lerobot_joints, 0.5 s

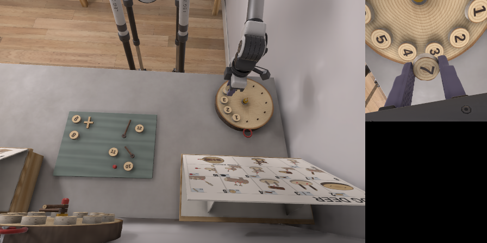R joints -101 107 98 114 77 76 -93, 560 313 888, -1 -1 -100, 99 -13 0, 33. Torso joints 612. Base. Camera 970 70 1558, -38 7 -92, 5 100 5
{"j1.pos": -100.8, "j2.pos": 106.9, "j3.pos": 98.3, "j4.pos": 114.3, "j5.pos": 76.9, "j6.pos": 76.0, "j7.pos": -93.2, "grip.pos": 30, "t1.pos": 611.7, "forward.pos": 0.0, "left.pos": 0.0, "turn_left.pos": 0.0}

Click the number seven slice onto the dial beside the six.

{"j1.pos": -107.2, "j2.pos": 106.4, "j3.pos": 101.5, "j4.pos": 100.5, "j5.pos": 75.2, "j6.pos": 76.5, "j7.pos": -95.4, "grip.pos": 20, "t1.pos": 611.7, "forward.pos": -0.1, "left.pos": 0.0, "turn_left.pos": 0.0}
